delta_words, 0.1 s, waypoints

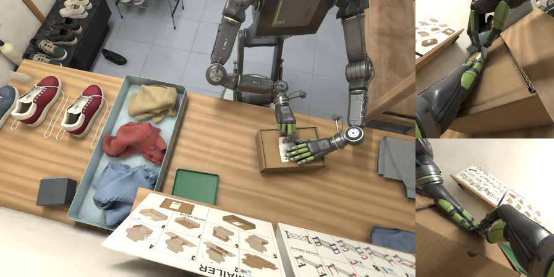R 337 960 354, 4 64 -77, 2 -77 -63, 0, tips 16 43 124, 24 53 126, 7 55 125, -10 43 56, -22 41 51. L 418 1040 311, -34 94 -8, 91 35 21, 32, tips 55 -105 74, 27 -147 92, 5 -156 98, -17 -147 94, -40 -123 85. Base. Camera 1078, -1 94 34, 100 1 0

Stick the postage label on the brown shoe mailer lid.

R near 1 tipaway 0t502508497i498493497m500498498r500500500l500500500 L right 1 down 14 away 2 tipaway 1 tipright 2 close 2t500501501i500502503m499502503r500503503l500502502 B500500500
